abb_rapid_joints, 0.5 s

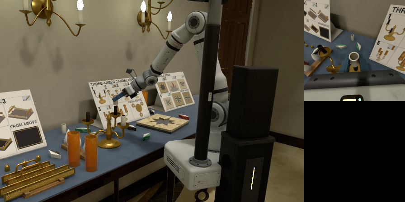R joints -34 13 130 123 26 38, 465 372 1001, 40 72 -57, 88 -48 1, 24. Torso joints 449. Base. Camera -933 681 1333, 91 -34 -23, -34 -94 4
MoveAbsJ [-33.9,13.0,129.8,122.5,26.1,37.8], vmax, fine, tool0;
g_MoveTo 24.3;
Set_torso [449.3];
Set_base [0.0,0.0,0.0];

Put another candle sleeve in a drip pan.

MoveAbsJ [-33.9,14.3,130.2,125.4,27.1,34.6], vmax, fine, tool0;
g_MoveTo 19.6;
Set_base [0.3,0.0,0.0];
